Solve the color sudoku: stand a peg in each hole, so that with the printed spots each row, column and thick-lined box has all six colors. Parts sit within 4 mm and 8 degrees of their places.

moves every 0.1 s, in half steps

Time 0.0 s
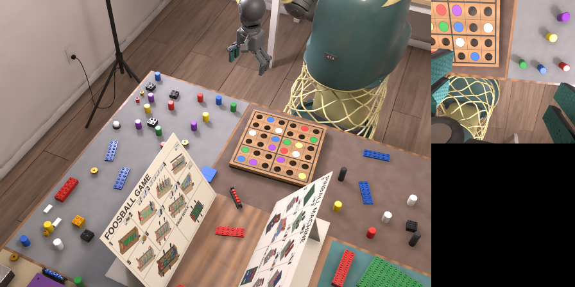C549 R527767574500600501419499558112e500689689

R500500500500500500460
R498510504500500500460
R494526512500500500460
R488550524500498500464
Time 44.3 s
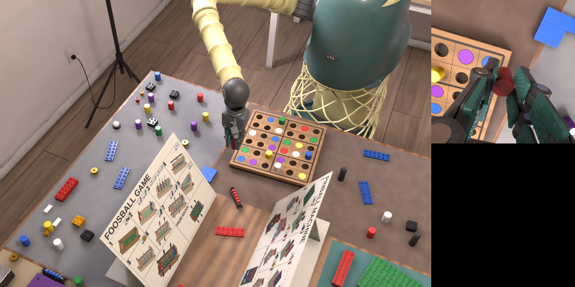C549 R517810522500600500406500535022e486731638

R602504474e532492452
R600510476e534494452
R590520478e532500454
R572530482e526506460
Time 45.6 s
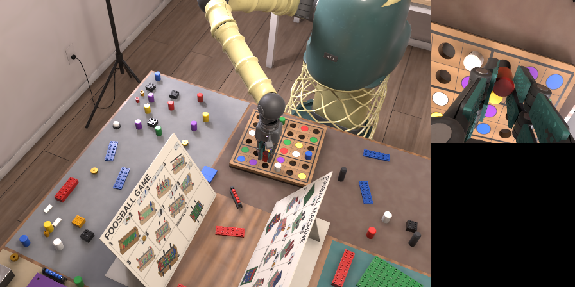C549 R542820516500600500406500535022e496731622

R500530500
R500528498e496518494
R500522500
R500520500
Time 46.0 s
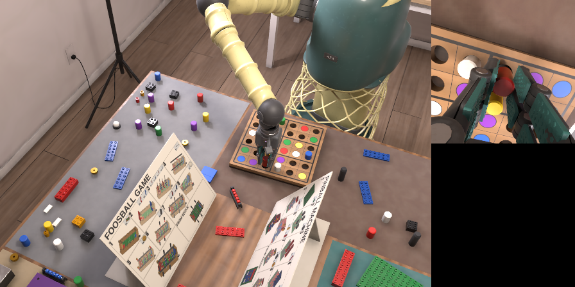C549 R542826516500600500406500535022e495734621

R502516500
R502516500
R500514500
R500512502
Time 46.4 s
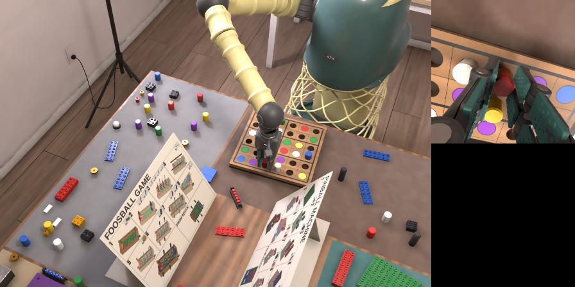C549 R542830516500600500406500535022e496736620

R500506500
R500502500
hold
hold
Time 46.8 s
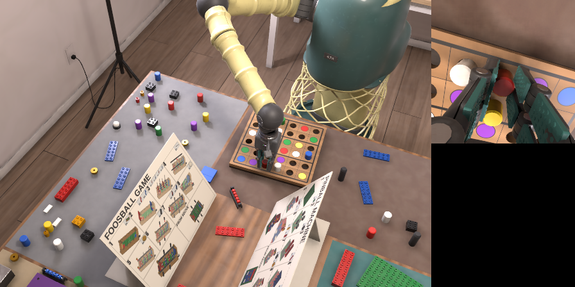C549 R542831516500600500406500535022e495736620

R502500500500500500511
hold
hold
R500498500
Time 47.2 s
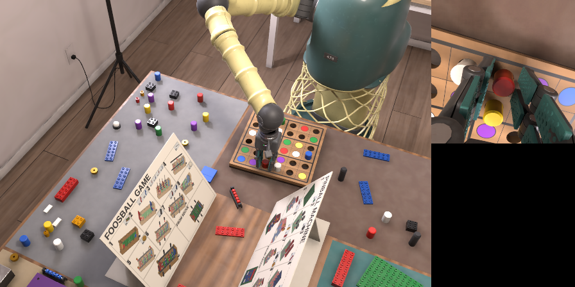C549 R543831516500600500406500535033e496736620

R500496500
R500478500e498496504
R502458498500500500523e500486508
R512436494496498502500e508470508
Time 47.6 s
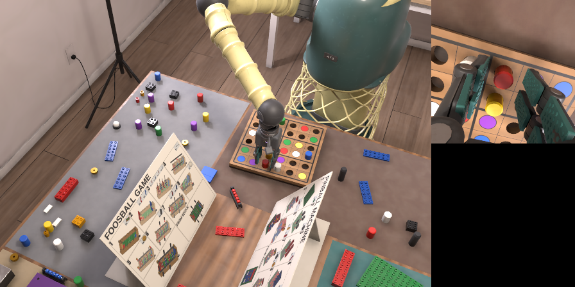C549 R543825516500600500406500535055e495734621

R526426486494494502500e516464504
R550432472492492502500e530466486
R572450458488492504500e542472470
R588470450486490504500e550480456
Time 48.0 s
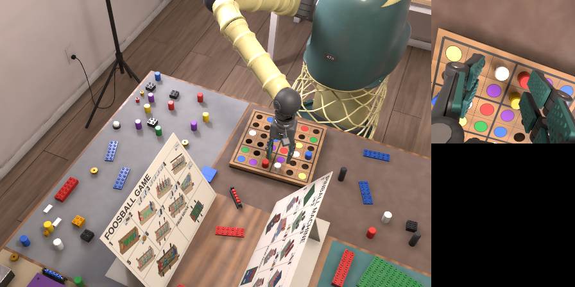C549 R555811508498600492404500529056e502727618

R592484448486488504500e552486452
R592494446484488504500e554492452
R594500444482488504500e554496452
R594500442480488504500e554500452
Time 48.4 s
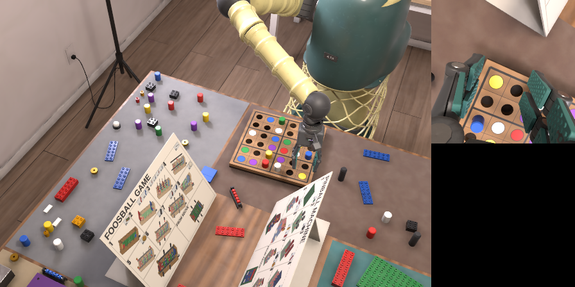C549 R576810496496598480402500520056e514725608

R592500440480488502500e556502454
R590502438482488502500e558506454
R588500436482488502500e560508454
R586498432480488502500e560510456
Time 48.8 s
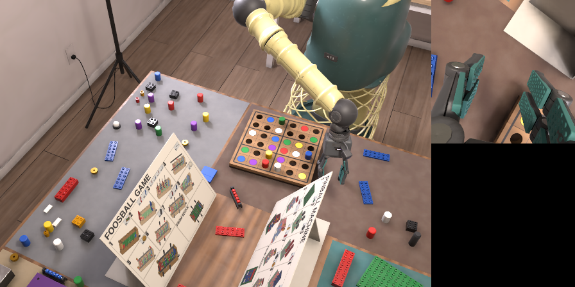C549 R595810482496594467401500511056e527726597

R584500428480488502500e562514456
R580500426482488500500e562520456
R576504424482488500500e564526456
R574510422482488500500e566532456
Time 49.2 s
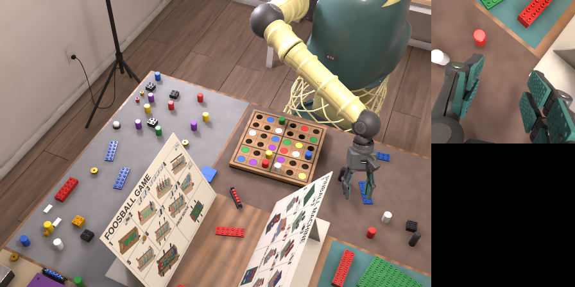C549 R613811466499590455400500502056e541731587

R570518426484490500500e566538456
R558532440488494500500e554540464
R542542456490494500500
R522538474492496498500
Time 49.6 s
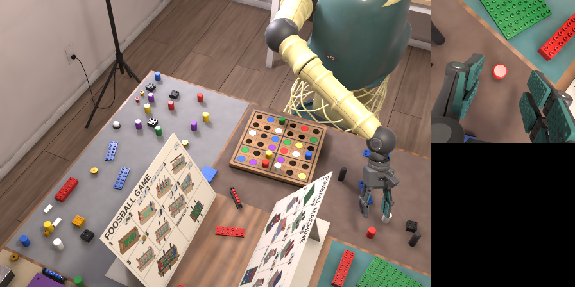C549 R624818454502586449400500496056e554739578

R508530490
R498516498
R498506500
hold
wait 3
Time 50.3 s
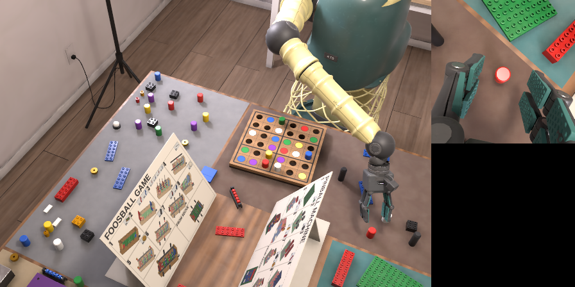C549 R625821453502585448400500496056e555741577

R498500500
hold
hold
hold
R500512486500500502486
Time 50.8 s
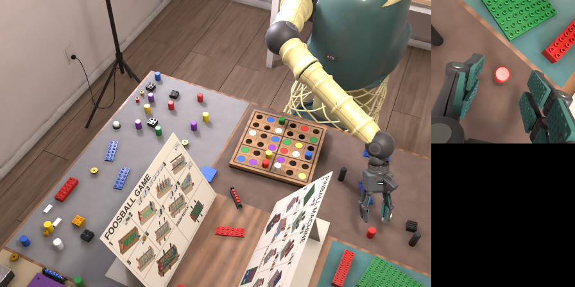C549 R624821453502585448400500496056e555741577

R498524470
R500536466e520542482
R500536472e516540484
R500534484e512528490
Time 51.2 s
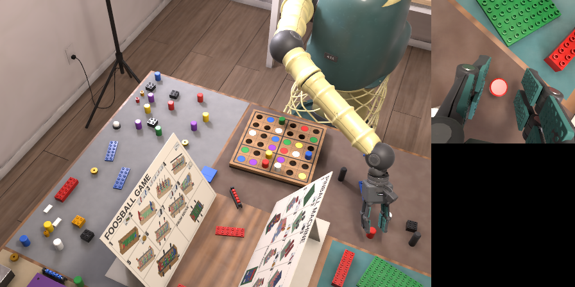C549 R624828446502586448400500496042e559749574

R502526494e506516494
R502520500
R498510500
R500504500
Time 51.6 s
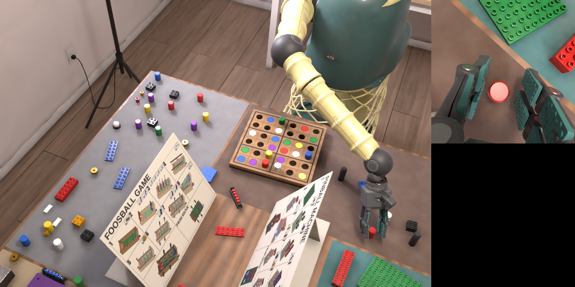C549 R624832446502585448400500496042e560752573

hold
R500500500500500500475
hold
hold
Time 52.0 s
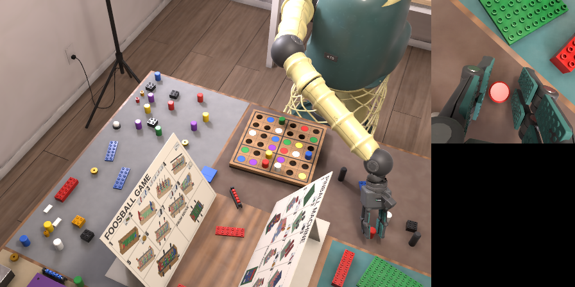C549 R624832446502585448400500496024e560752573

hold
R500496502
R500480502500500500492
R500460500
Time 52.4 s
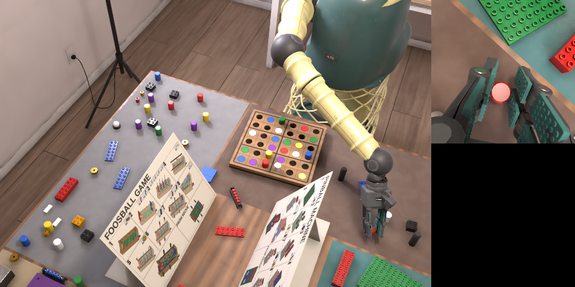C549 R624831446502585448400500496024e559751573

R498438504500502500500e498470508
R494426512500504500500e490460514
R482428532500506500500e474444524
R470442552500508500500e456436534
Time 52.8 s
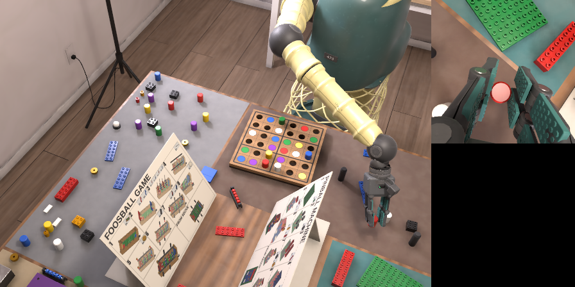C549 R622816449500585447400499499024e557741577

R456460570500512500500e442434544
R448476582502512500500e438436550
R446488588502514500500e440440552
R446496590504516500500e444446552
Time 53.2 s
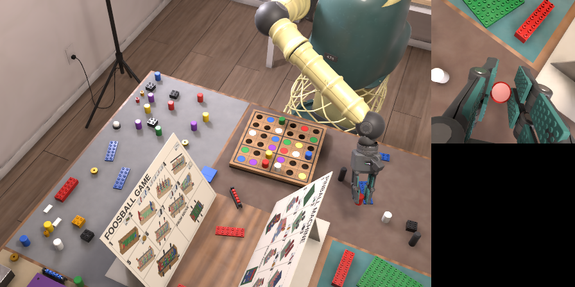C549 R612810466495585447400500508024e544727588

R446500588504514500500e448450552
R444502588502514500500e450454554
R444502588502516500500e454456554
R446500590502516500500e456458554
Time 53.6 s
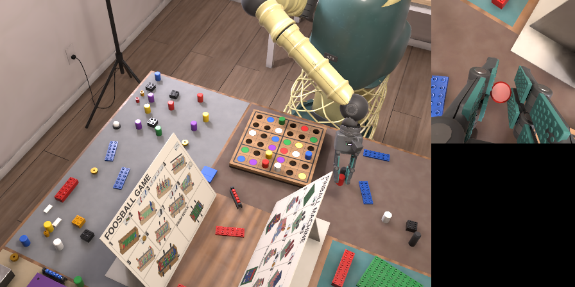C549 R600810486490585448402500519024e533716600

R444502590502516500500e456462556
R444504588502514500500e458468556
R446508586504514500500e458472556
R448514584504512502500e460478552
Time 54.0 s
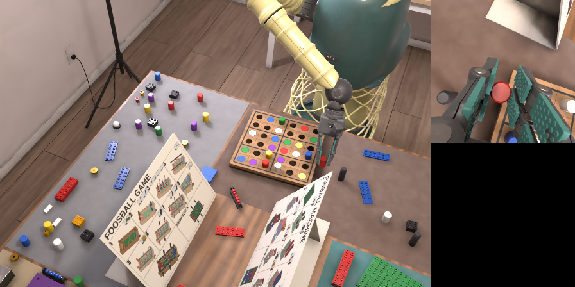C549 R588810505484585450405500530024e523708613

R456522572502510502500e464488542
R466528556502508500500
R478528534
R490522516
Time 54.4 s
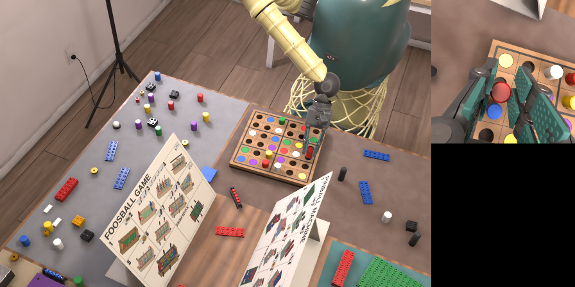C549 R580815517481585451406500535024e517707619

R498514506
hold
hold
hold
